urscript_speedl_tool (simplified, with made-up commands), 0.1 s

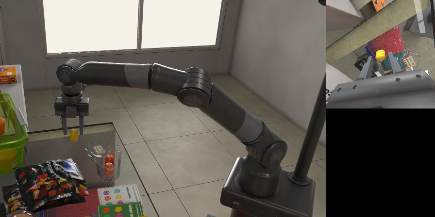R -266 679 1074, 0 100 0, 99 0 12, 44. Camera 1722, 4 47 88, 100 -8 0

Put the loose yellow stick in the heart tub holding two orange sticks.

speedl(in_tool([0.000, 0.000, 0.000, 0.00, 0.00, 0.00]), a=5)
rq_move(195)
